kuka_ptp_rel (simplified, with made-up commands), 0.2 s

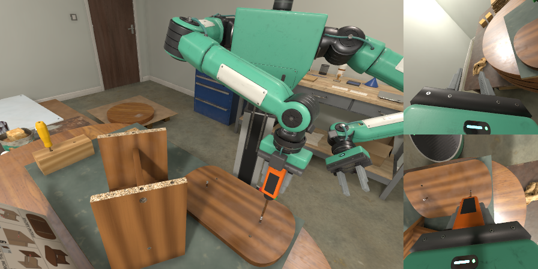R joints 93 -2 -107 72 -82 76 -90, 596 121 381, -1 -1 -100, 31 95 -1, 42. L joints 34 72 -84 134 -34 -75 -128, 481 343 352, 94 17 -29, -13 -61 -78, 40. Torso joints 812. Base. Camera 1054 76 772, -80 -29 -53, -38 92 6

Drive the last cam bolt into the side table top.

R: PTP_REL {A1 -0.10, A2 -0.02, A3 -0.05, A4 -0.05, A5 -0.06, A6 -0.07, A7 -0.01}
R: GRIP(31.7)
